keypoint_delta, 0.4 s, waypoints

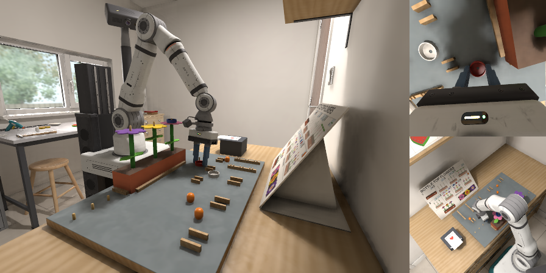R -13 247 694, -9 99 -11, -78 0 63, 36. Camera 281, 0 21 98, 100 -2 0

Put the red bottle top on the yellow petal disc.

R500487500496501504505501496
